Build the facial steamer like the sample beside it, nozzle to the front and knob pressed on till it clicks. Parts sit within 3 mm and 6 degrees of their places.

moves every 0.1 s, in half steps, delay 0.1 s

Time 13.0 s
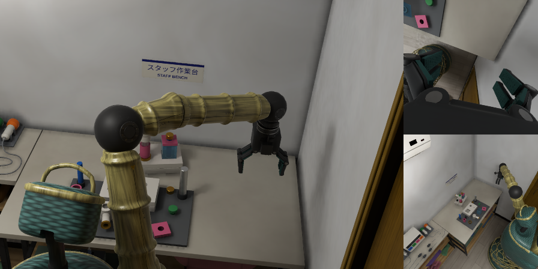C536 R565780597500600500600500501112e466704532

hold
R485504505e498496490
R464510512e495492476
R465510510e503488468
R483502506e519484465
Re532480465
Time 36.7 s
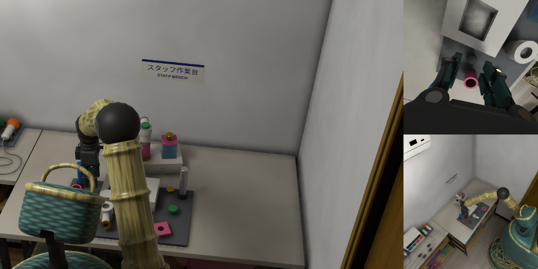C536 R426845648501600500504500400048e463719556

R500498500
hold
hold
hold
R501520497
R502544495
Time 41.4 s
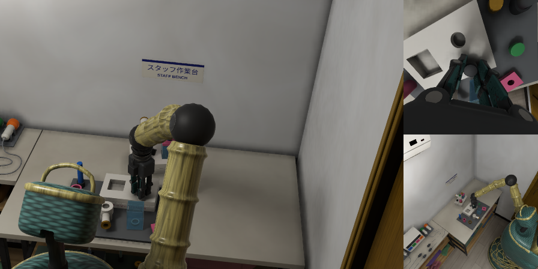C536 R471848640500600500572500431026e510715555

hold
hold
R500508500
R499516498
R499520498
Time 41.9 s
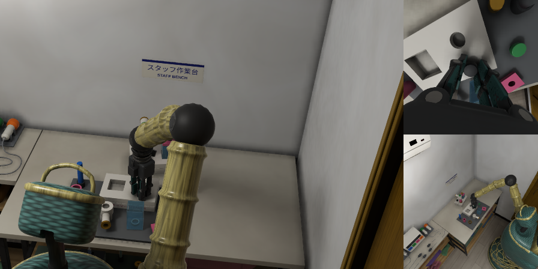C536 R471849640500600500572500431026e510715556

R500528500
R500528500
hold
R500526500
hold
R500524500
R500516500
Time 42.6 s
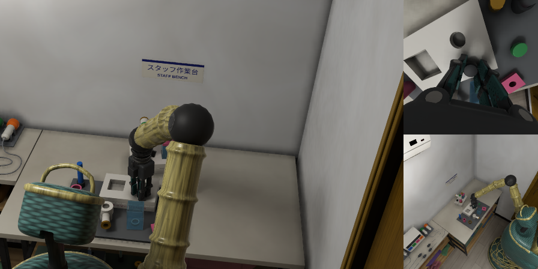C536 R471849640500600500572500431026e509715556

R500506500
R500500500
R500496500
R500494500
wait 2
R500494500500500500515
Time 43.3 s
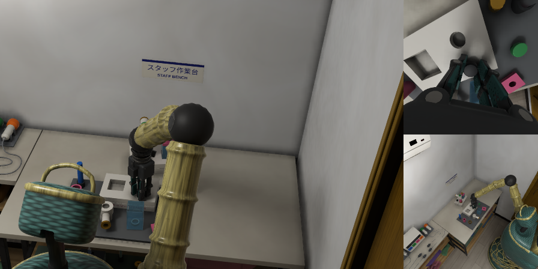C536 R471849640500600500572500431026e509715555

hold
hold
hold
hold
hold
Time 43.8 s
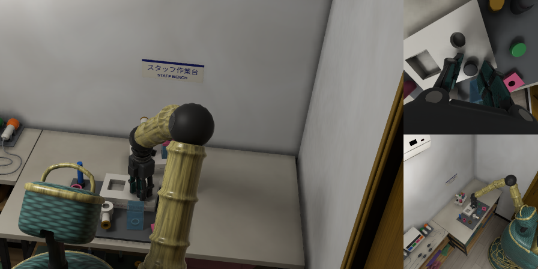C536 R471849640500600500572500431041e509715555

hold
R497480499e508496490
R492460497500498500504e509490481
R471450489500492500500e496484478
R443456482500486500511e482484480
R419472478500482500500e470490487
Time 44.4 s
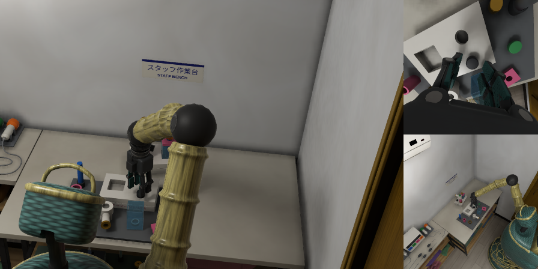C536 R469842639500600500574500433045e510713552

R406486473500478500508e463494497
R400498469500476500500e458498504
R400508469500476500503e454502510
R402518468500476500500e455508516
R404528469498476501500
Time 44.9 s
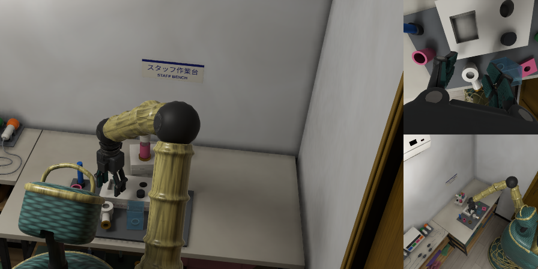C536 R443838632501600500586500449066e499711551

R412540472498478501500
R424548478501480502500
R444552484501486502500
R468550488499492503500
R485538496
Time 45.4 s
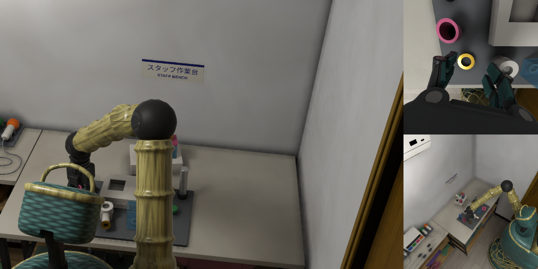C536 R421850625501600500594499466066e484715557

R496522500
R499510498
hold
hold
hold
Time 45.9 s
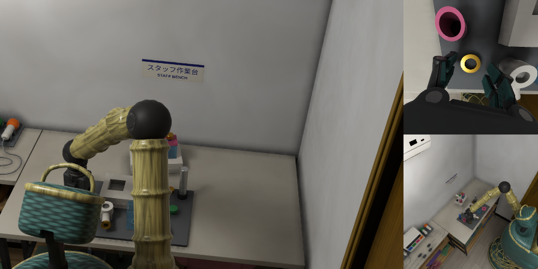C536 R419855625500600500595500468066e482718560

R499516503e496508511
R499532503e491514518
R499536503501500497500e488514517
R500526500e490512511
R499514498500500500500e494506505
